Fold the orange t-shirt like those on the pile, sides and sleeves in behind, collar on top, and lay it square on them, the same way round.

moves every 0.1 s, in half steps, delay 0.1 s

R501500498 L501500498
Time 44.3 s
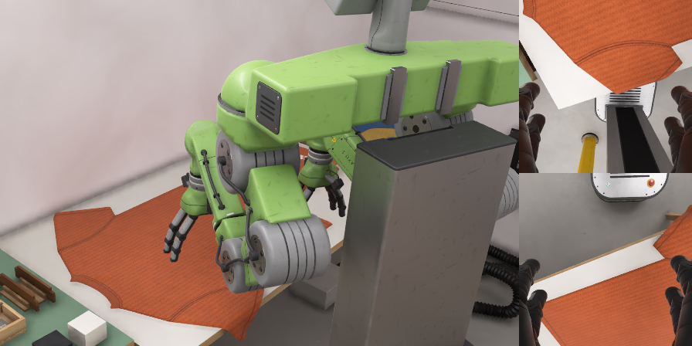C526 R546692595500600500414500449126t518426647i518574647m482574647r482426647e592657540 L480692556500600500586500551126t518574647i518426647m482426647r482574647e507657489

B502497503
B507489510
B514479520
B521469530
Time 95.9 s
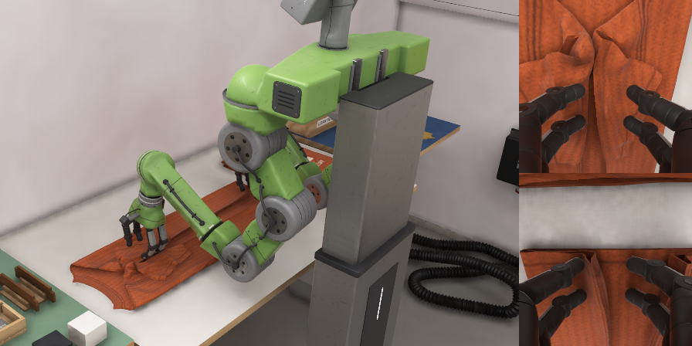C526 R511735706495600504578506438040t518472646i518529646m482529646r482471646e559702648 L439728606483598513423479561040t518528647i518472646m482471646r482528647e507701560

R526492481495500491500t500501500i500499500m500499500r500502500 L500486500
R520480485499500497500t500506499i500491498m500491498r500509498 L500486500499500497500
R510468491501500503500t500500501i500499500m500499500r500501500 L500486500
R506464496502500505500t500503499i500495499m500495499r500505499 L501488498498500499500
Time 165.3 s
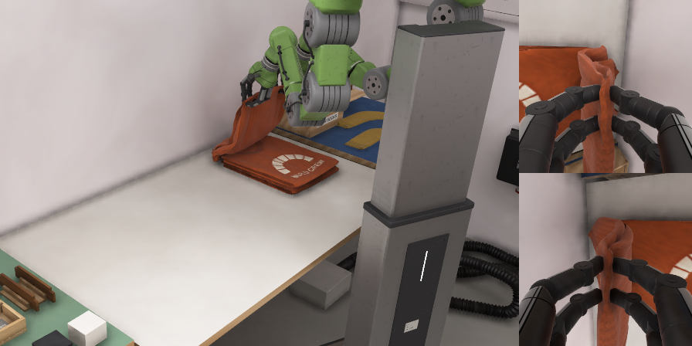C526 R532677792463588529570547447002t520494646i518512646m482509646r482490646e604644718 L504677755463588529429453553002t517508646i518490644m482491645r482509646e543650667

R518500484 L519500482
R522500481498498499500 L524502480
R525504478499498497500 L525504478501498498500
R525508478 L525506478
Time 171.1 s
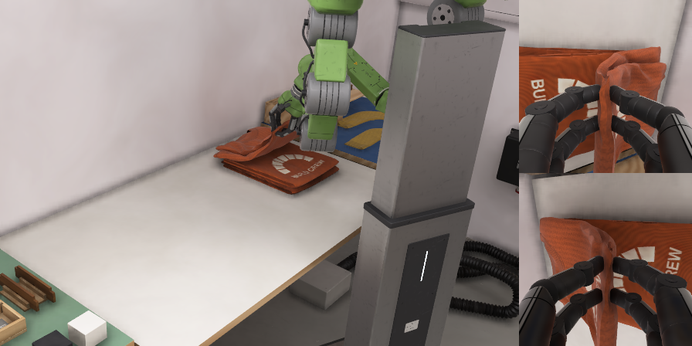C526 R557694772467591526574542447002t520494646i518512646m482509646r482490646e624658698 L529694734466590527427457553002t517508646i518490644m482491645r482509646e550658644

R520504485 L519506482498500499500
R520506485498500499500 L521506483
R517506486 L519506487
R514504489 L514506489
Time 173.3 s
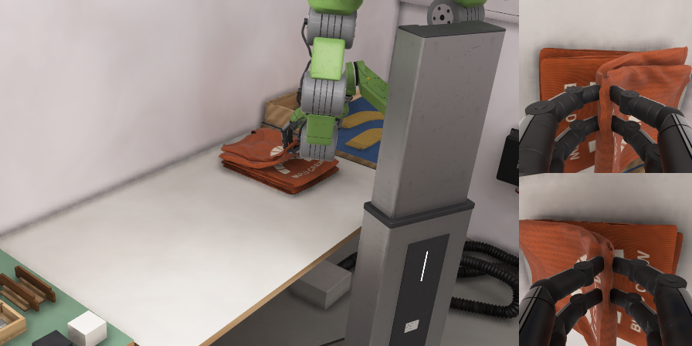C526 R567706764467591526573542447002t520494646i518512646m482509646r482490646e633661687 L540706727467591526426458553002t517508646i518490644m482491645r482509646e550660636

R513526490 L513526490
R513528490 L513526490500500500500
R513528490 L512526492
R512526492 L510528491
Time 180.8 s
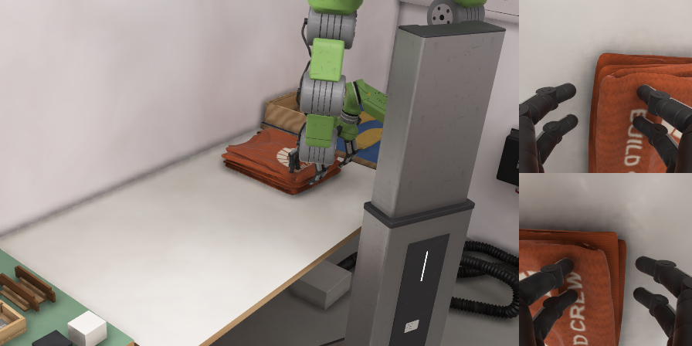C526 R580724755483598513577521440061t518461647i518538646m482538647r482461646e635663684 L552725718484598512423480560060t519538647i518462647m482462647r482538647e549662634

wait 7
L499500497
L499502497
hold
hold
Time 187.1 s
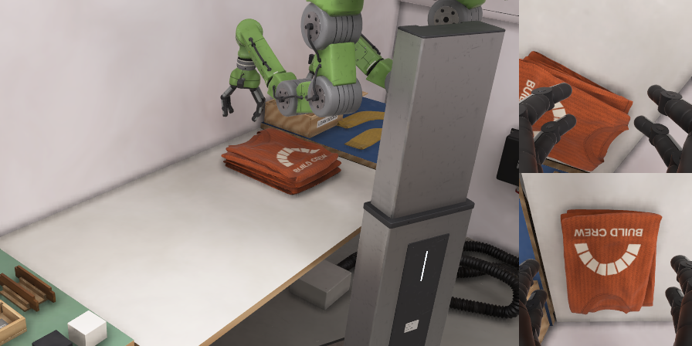C526 R559669746496600503439500421126t518426646i518574647m482574646r482426647e616637699 L498679727497600501401497517073t519548647i518460647m482462647r482538647e536640661

L497512531501470498500t500491500i500512500m500510500r500489500
L497514531501470498500t500490500i500505500m500505500r500495500
L497514531501468498500t500488500i500506500m500504500r500496500
L497514531501468498500t500488500
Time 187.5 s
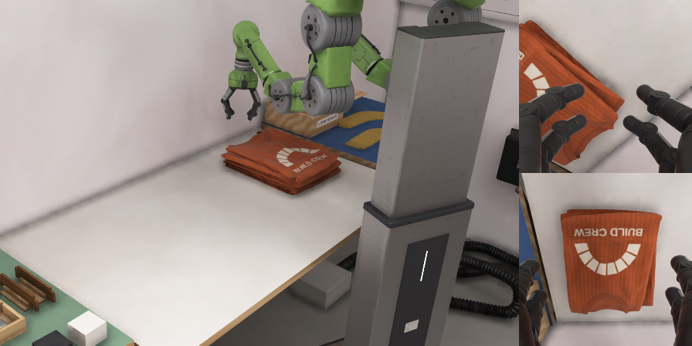C526 R559669746496600503439500421126t518426646i518574647m482574646r482426647e616637699 L497682734499600500400499493050t519537647i518471647m482472647r482528647e533641668

L497514531501468498500t500496499i500509498m500508498r500492498
L497514531500468500500t500487496i500523493m500522493r500478493
L498514530502468501500t500497499i500503499m500503499r500497499
L500514530502470501500t500498501i500494502m500494502r500506502
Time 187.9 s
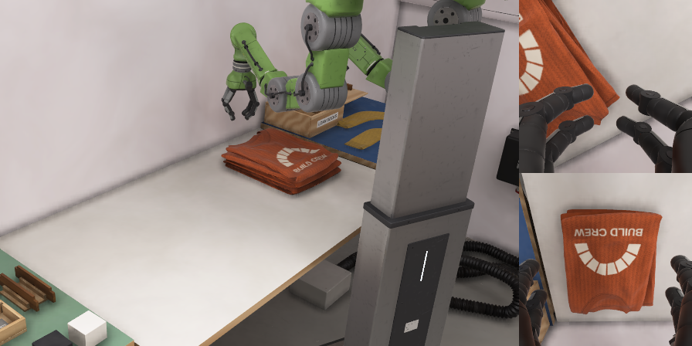C526 R559669746496600503439500421126t518426646i518574647m482574646r482426647e616637699 L496686742500600499405500469024t519524645i518485644m482485644r482515644e530642674

L500512530502470501500
L499512532502468501500t500502501i500492502m500492502
L500514530502468501500
L500514530502468501500r500501500
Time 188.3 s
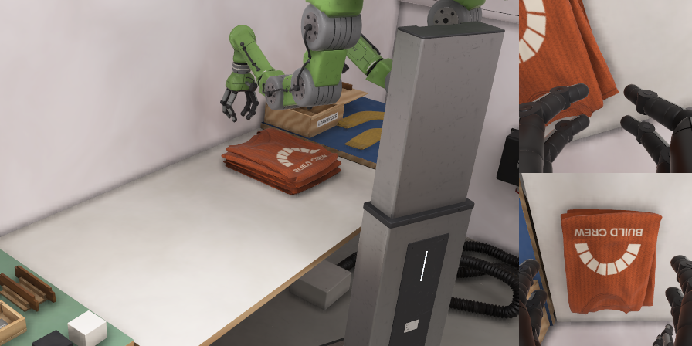C526 R559669746496600503439500421126t518426646i518574647m482574646r482426647e616637699 L496689749500600500415500447035t519526647i518475647m482475647r482525647e529643680

L500512530500470500500
L502512529500472500500
L502510525502474501500
L502508521502478501500
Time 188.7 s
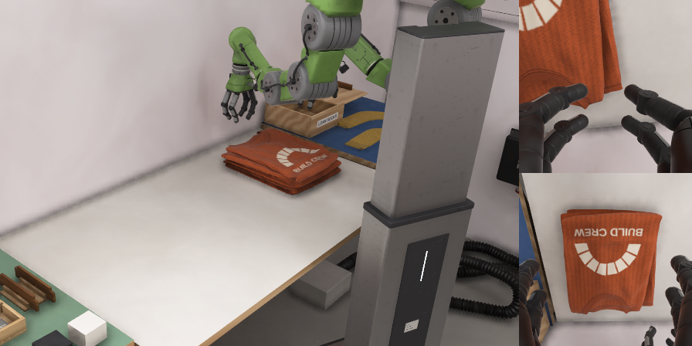C526 R559669747496600503439500421126t518426646i518574647m482574646r482426647e616637699 L496692756500600499429499429036t519526647i518474647m482474647r482526647e527642686

L502506514502484501500
L502504510502488501500
L500500504502492501500
hold
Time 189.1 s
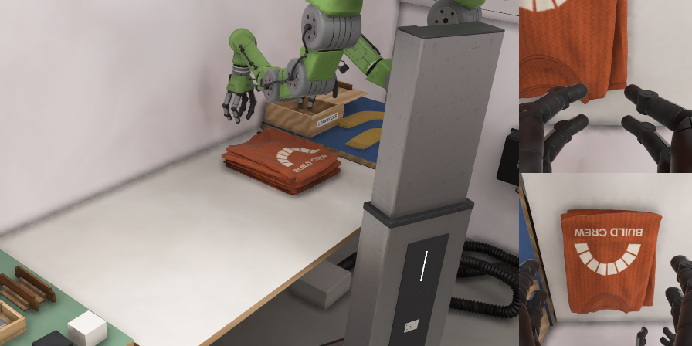C526 R560669746496600503439500421126t518426646i518574647m482574646r482426647e616637699 L496694760499600500438500421036t519526647i518474647m482474647r482526647e527641689

hold
hold
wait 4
R502502496 L503502499
R502514496e499514502 L503512499e498510504
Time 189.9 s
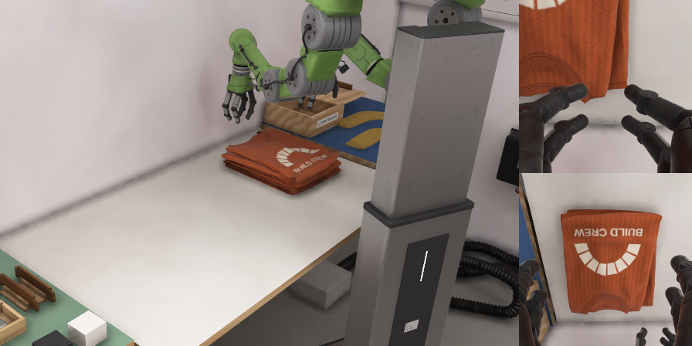C526 R559669746496600503439500421126t518426646i518574647m482574646r482426647e616637699 L496694760499600500439500421036t519526647i518474647m482474647r482526647e527641689

R503530499e498530504 L501528498e498526504
R503544499e498544504 L501542498e497538501
R501548498e498548504 L501548498e499542502
R501544498e497546503 L501546498e499542502
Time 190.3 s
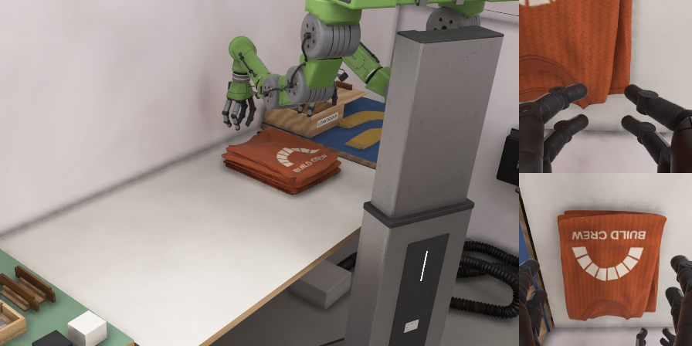C526 R560677746496600503439500421126t518426646i518574647m482574646r482426647e617643699 L496702760499600500439500421036t519526647i518474647m482474647r482526647e527647689

R501542498e497544503 L502542496e499542502
R501540498e498540504 L502540496e498540504
R501538498e498538504 L502536496e498538504
R503536497e498538504 L503536499e498538504
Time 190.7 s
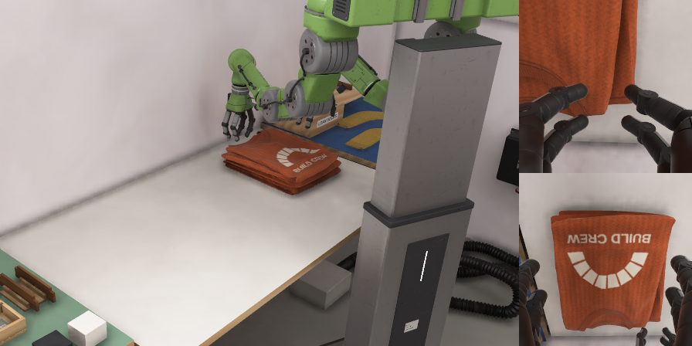C526 R559687746496600503439500421126t518426646i518574647m482574646r482426647e617653699 L496712759499600500439500421036t519526647i518474647m482474647r482526647e527656689

R503532499e498536504 L503532499e498536504
R501524498e497526503 L501522498e498532504
R501508498e496512505
Re498504505
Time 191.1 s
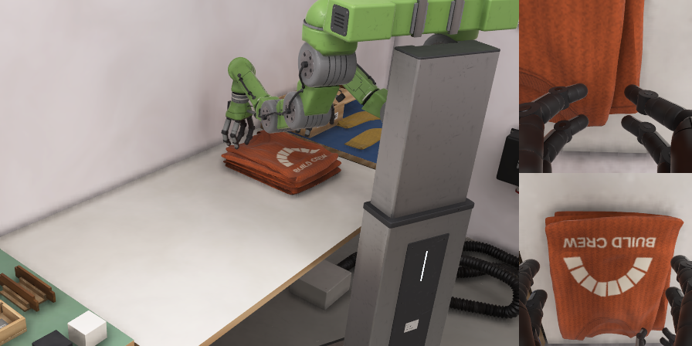C526 R559693746496600503439500421126t518426646i518574647m482574646r482426647e616661699 L496718760499600500439500421036t519526647i518474647m482474647r482526647e527665689

hold
hold
hold
L503506499
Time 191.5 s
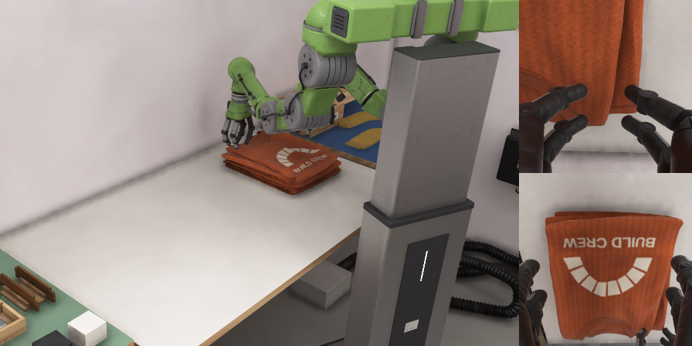C526 R560693746496600503439500421126t518426646i518574647m482574646r482426647e616661699 L496717759499600500439500421036t519526647i518474647m482474647r482526647e527665689

L504512502
L504514502499500497500
L504514502
L504514500
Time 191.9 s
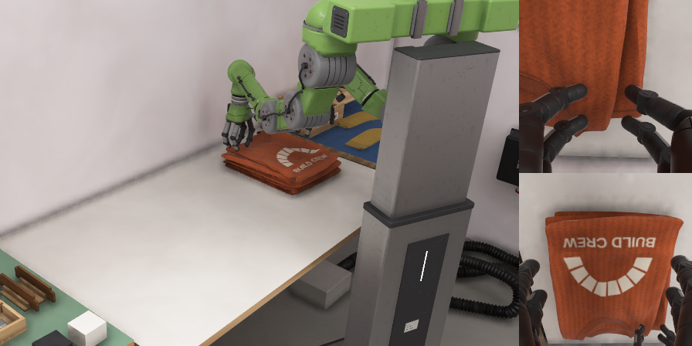C526 R560693746496600503439500421126t518426646i518574647m482574646r482426647e616661699 L496720760500600500439500421036t519526647i518474647m482474647r482526647e527665689

L503514499
L503508499
hold
hold
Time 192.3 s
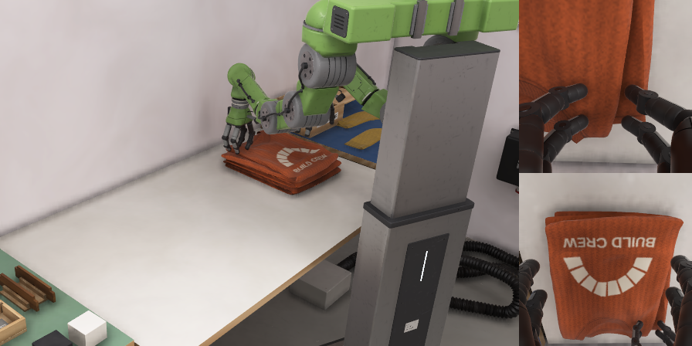C526 R560693746496600503439500421126t518426646i518574647m482574646r482426647e616661699 L497723760501600500439500421036t519526647i518474647m482474647r482526647e527666690

hold
L501500498
hold
L501502498
L501504498
L502504496
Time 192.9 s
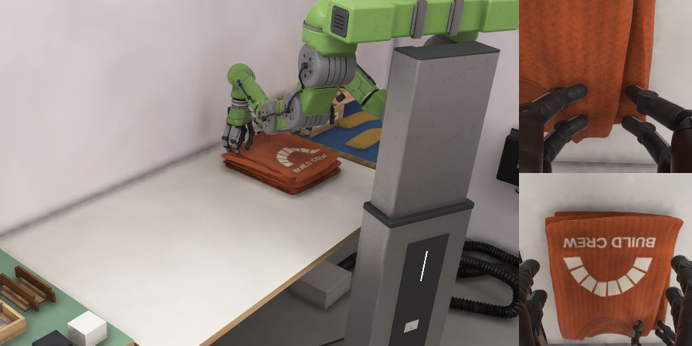C526 R560693746496600503439500421126t518426646i518574647m482574646r482426647e616661699 L496723760500600500439500421036t519526647i518474647m482474647r482526647e527666690

L502504496
L501506498
L501506498
L501504498
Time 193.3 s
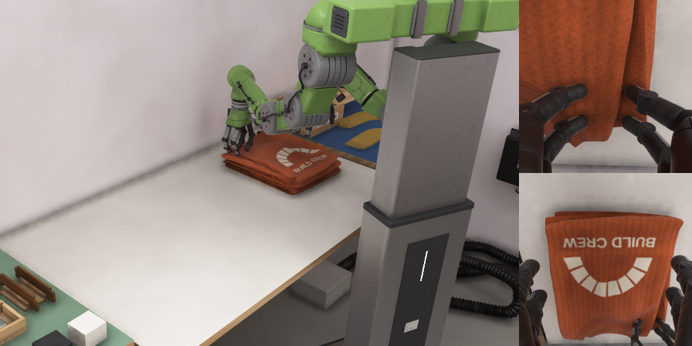C526 R560693746496600503439500421126t518426646i518574647m482574646r482426647e616661699 L496725760501600500439500421036t519526647i518474647m482474647r482526647e527666689

L501504498502500501500
L501504498
L501504498
hold
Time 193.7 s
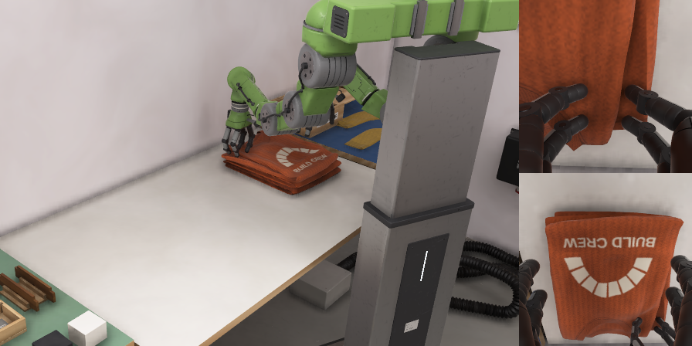C526 R560693746496600503439500421126t518426646i518574647m482574646r482426647e616661699 L496726760500600500439501421036t519526647i518474647m482474647r482526647e527667689

hold
Lt500497500i500503500m500503500r500497500
L504500502t500495500i500505500m500505500r500495500
L505500502r500495500
L505500502t500495500i500505500m500505500r500494500
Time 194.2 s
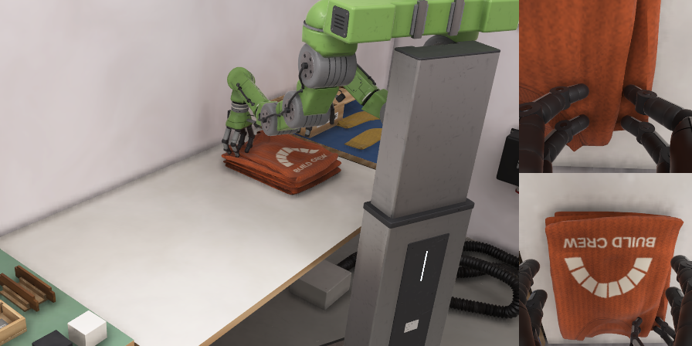C526 R560693746496600503439500421126t518426646i518574647m482574646r482426647e616661699 L497726761501600501439501421032t519524647i518476647m482476647r482524647e527667689

L503500503t500495500i500505500m500505500r500494500
L503500503t500495500i500505500m500505500r500494500
L505500502t500495500i500505500m500505500r500494500
L505502502t500495500i500505500m500505500r500494500
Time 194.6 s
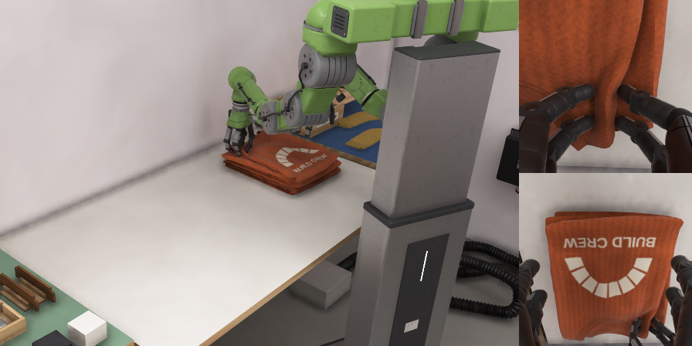C526 R560693746496600503439500421126t518426646i518574647m482574646r482426647e616661699 L497726762500600500439501421020t519518647i518482646m482481647r482517647e527666690

L505502502t500495500i500505500m500505500r500494500
L505500502t500495500i500505500m500505500r500494500
L504500502t500495500i500504500m500505500r500494500
L504500502t500495500i500505500m500505500r500494499
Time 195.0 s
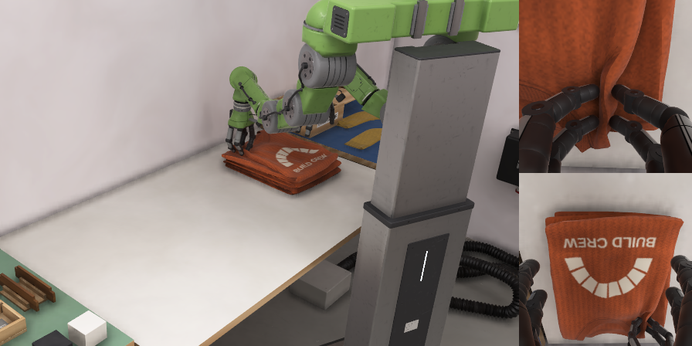C526 R560693746496600503439500421126t518426646i518574647m482574646r482426647e616661699 L498726763500600500439501421010t519512647i518487646m482486647r482511647e527666691

Lt500494500i500505500m500505500r500493499
Lt500494500i500505500m500506500r500493499
Lt500493499i500506500m500507499r500493499
Lt500497499m500508499r500492499
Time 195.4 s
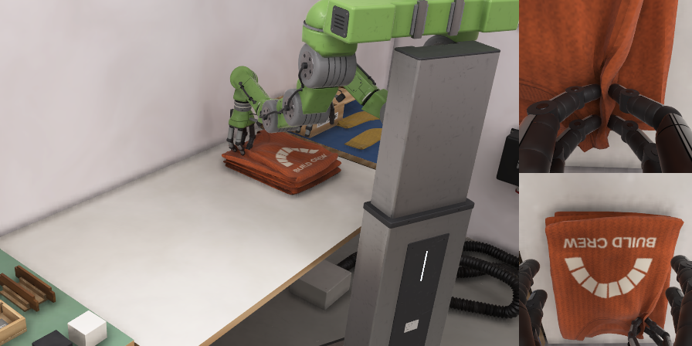C526 R560693746496600503439500421126t518426646i518574647m482574646r482426647e616661699 L499726763500600500439501421004t519509648i518489647m482489648r482508648e527665691

Lt500490496i500511496m500512495r500487495
Lt500478488i500529484m500530483r500470482
Lt500467479i500542469m500543468r500456466
Lt500464475i500546464m500547463r500453461
hold
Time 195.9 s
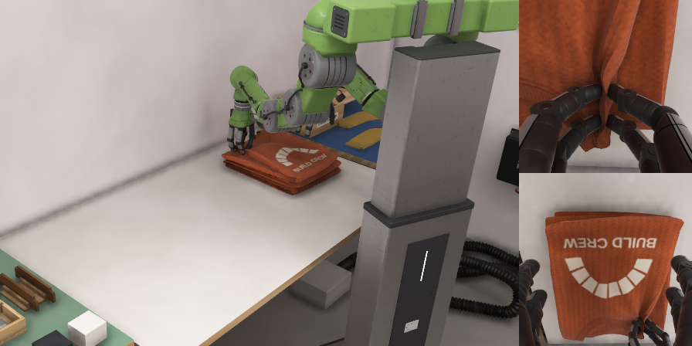C526 R560693746496600503439500421126t518426646i518574647m482574646r482426647e616661699 L499726763500600501439501421001t519507647i518490647m482490648r482507648e527665691

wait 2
L501498498
L501494498
L502490496499502502500
L502484496
L502482496500500500500
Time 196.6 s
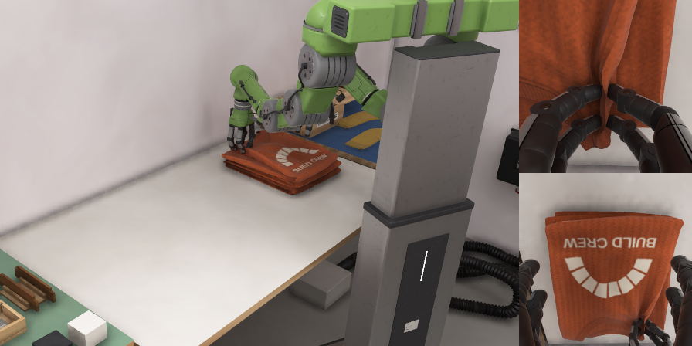C526 R560693746496600503439500421126t518426646i518574647m482574646r482426647e616661699 L499725763500600500438500421000t519507647i518490647m482490648r482507648e528665691

L502482496
L500484496
L500486496
L499488493
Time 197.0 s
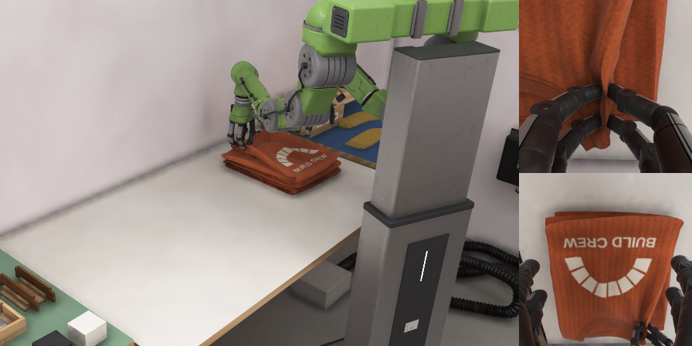C526 R560693746496600503439500421126t518426646i518574647m482574646r482426647e616661699 L499721763500600500438500421000t519507647i518490647m482490648r482507648e528665691

L498488490
L495490487
L494494484
L496496485
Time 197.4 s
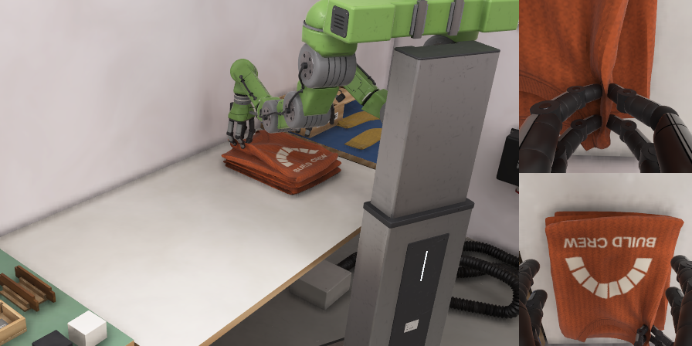C526 R560693746496600503439500421126t518426646i518574647m482574646r482426647e616661699 L498719761500600500438500421000t519507647i518490647m482490648r482507648e527665690

L496500485
L495504487497500501500
L496506489
L497506492
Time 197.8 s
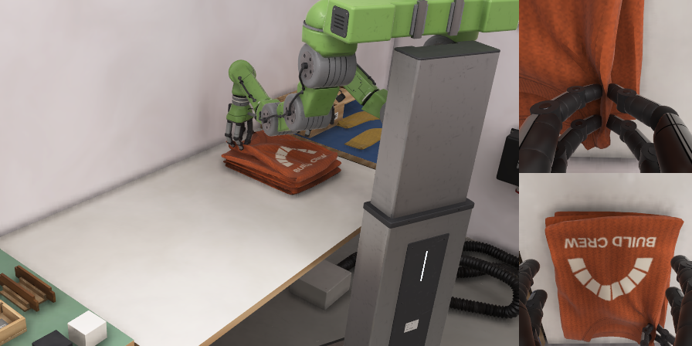C526 R560693746496600503439500421126t518426646i518574647m482574646r482426647e616661699 L496719758500600500438499421000t519507647i518490647m482490648r482507648e527666688

L499508493
hold
L500500496
hold
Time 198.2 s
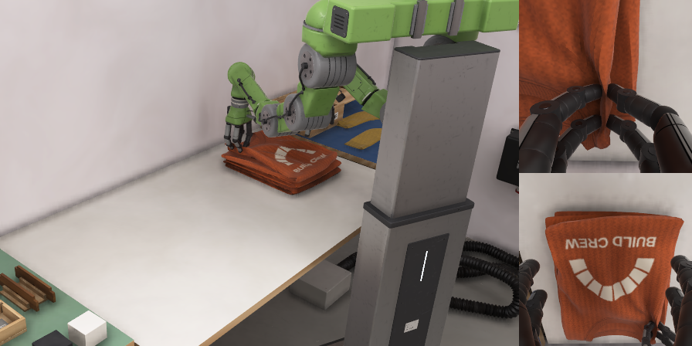C526 R560693746496600503439500421126t518426646i518574647m482574646r482426647e616661699 L496721757500600499438499421000t519507647i518490647m482490648r482507648e527667687

hold
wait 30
L501502498
L501506498
L502506496503500499500
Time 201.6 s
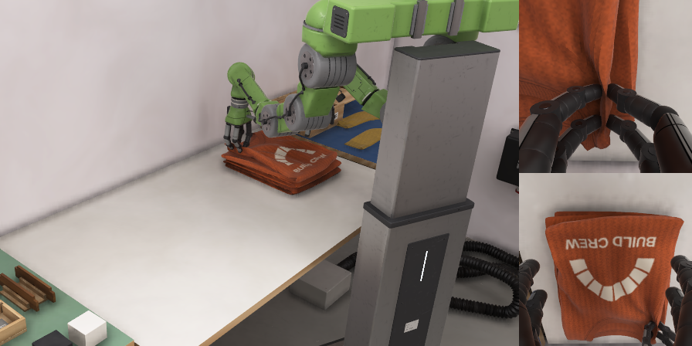C526 R560693746496600503439500421126t518426646i518574647m482574646r482426647e616661699 L496721757500600499438499421000t519507647i518490647m482490648r482507648e527667687

L500506496
L500508496
L502508496
hold
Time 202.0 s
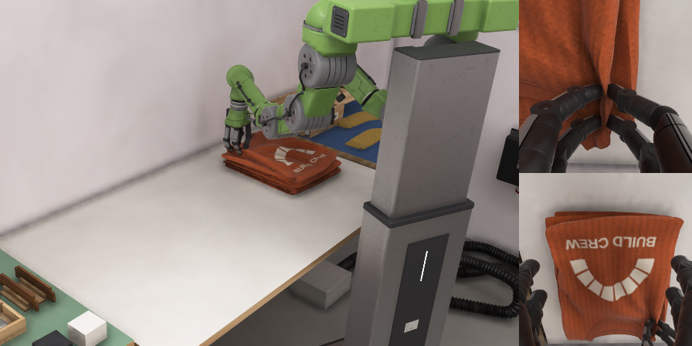C526 R560693746496600503439500421126t518426646i518574647m482574646r482426647e616661699 L496723757500600500438500421000t519507647i518490647m482490648r482507648e527668686

hold
L501498498
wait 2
Lt499467477i500544466m500545465r500455463
L500498496t499481487i500529481m500530480r500470479
L498498495t499509497i500498496m500498495r500504495
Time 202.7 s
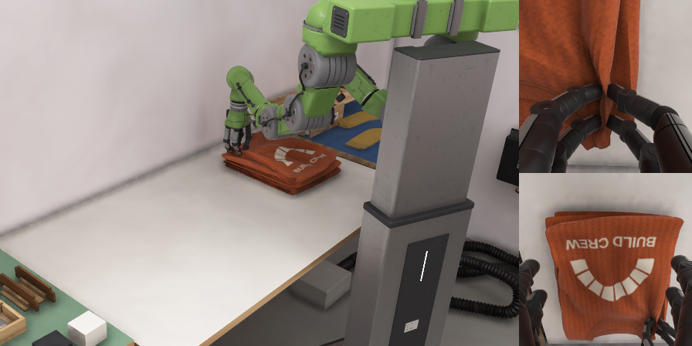C526 R560693746496600503439500421126t518426646i518574647m482574646r482426647e616661699 L495724757500600500438500421000t519507647i518490647m482490648r482507648e527668686

L496498494t500527500i500476500m500476499r500526499
L497498492t500530500i500471500m500472499r500531499
L497498492t500524501i500472502m500472502r500530501
L496498494t500509500i500488500m500488500r500513500
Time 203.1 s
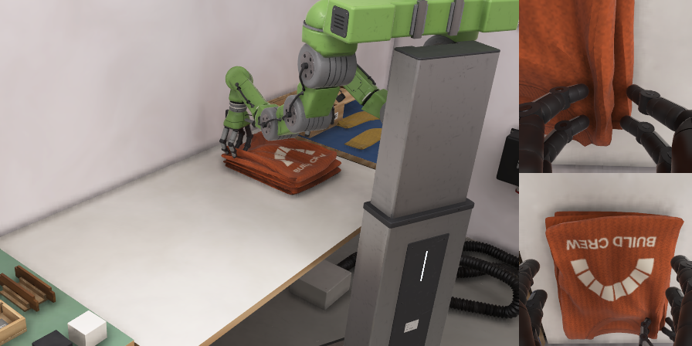C526 R560693746496600503439500421126t518426646i518574647m482574646r482426647e616661699 L495724755500600500438500421046t519532647i518470647m482470646r482529647e527669685

L496496494t500501500i500497500m500497500r500503500
L497496492t500498500i500501500m500502500r500498500
L497498492
L497498492i500501500
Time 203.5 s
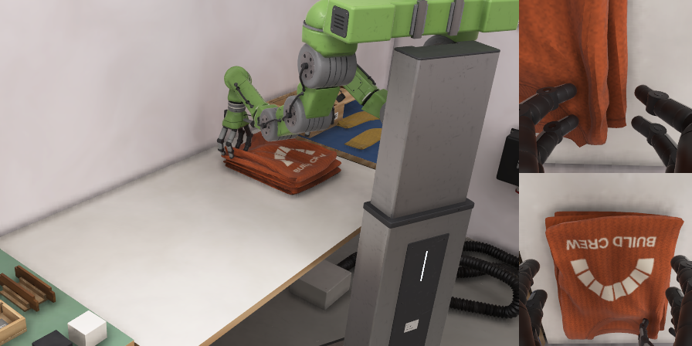C526 R560693746496600503439500421126t518426646i518574647m482574646r482426647e616661699 L493723754500600500438500421057t518536646i518463647m482464646r482537646e527669685

L497498492i500501500
L497498492
L496496494
L496496494
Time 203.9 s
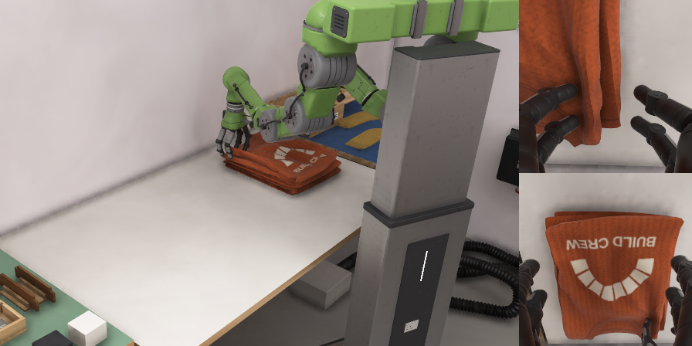C526 R560693746496600503439500421126t518426646i518574647m482574646r482426647e616661699 L492724753500600500438500421056t518536646i518464647m482465646r482536646e526669684

L499498493
L498498495
hold
L500498496
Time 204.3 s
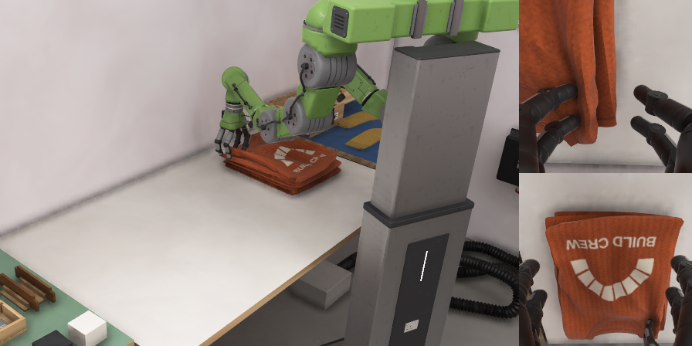C526 R560693746496600503439500421126t518426646i518574647m482574646r482426647e616661699 L492723752500600500438500421056t518536646i518464647m482465646r482536646e526670683

L502498496
hold
hold
L499498493
L494494489
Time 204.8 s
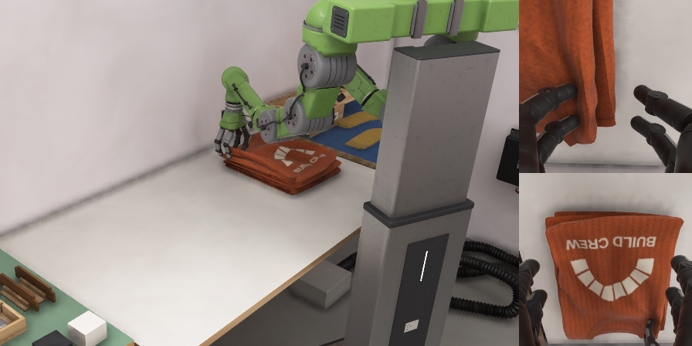C526 R560693746496600503439500421126t518426646i518574647m482574646r482426647e616661699 L491723752500600500438500421056t518536646i518464647m482465646r482536646e526670683

L492490483
L491488481498498499500
L490484483
L492480483499500502500
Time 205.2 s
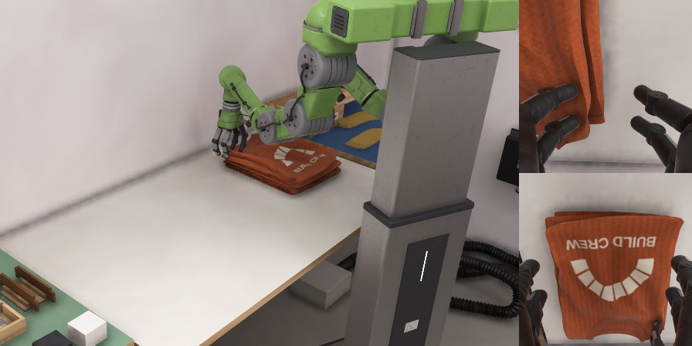C526 R560693746496600503439500421126t518426646i518574647m482574646r482426647e616661699 L489721748500600500439500421056t518536646i518464647m482465646r482536646e525670681

L494478484499504502500
L496478485500506500500
L498478486500506500500
L498476486500506500500
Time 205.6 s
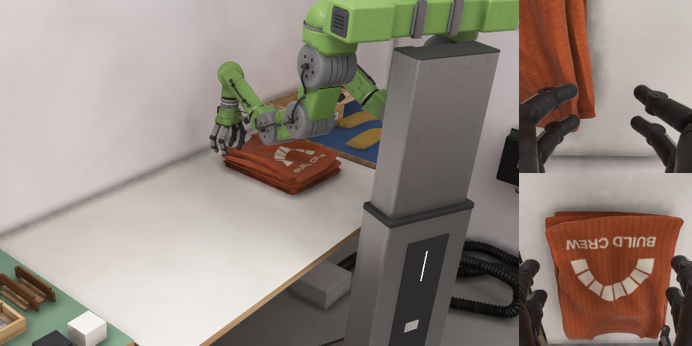C526 R560693746496600503439500421126t518426646i518574647m482574646r482426647e616661699 L488717745500600500437500423056t518536646i518464647m482465646r482536646e525670680

L499476487500506500500
L500476489500506500500
L503478493500506500500
L502482495
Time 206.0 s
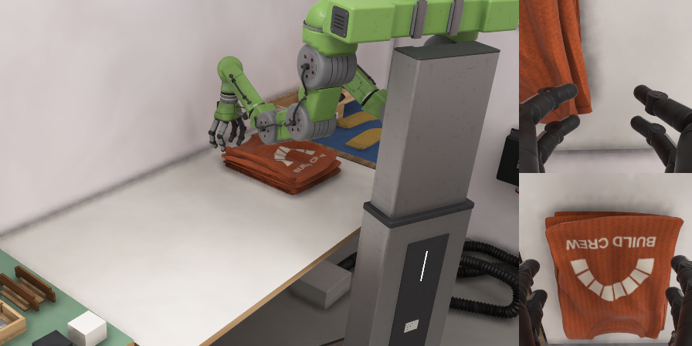C526 R559693746496600503439500421126t518426646i518574647m482574646r482426647e616661699 L487712743500600500433500426056t518536646i518464647m482465646r482536646e525668678

hold
L502496496
hold
L503498499
hold
